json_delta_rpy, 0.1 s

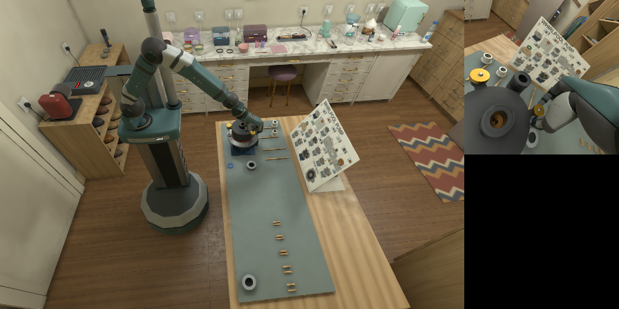R 173 582 1071, 0 0 -100, 22 98 0, 15, tips 15 26 124, 15 68 126, 7 45 70. Base. Camera 985 396 1921, -62 6 -78, 10 99 0

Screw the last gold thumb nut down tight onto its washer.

{"arm": {"thumb": {"thumb_x": -6.1, "thumb_y": 2.6, "thumb_z": 0.0}, "index": {"index_x": 4.9, "index_y": -2.4, "index_z": 0.0}}}
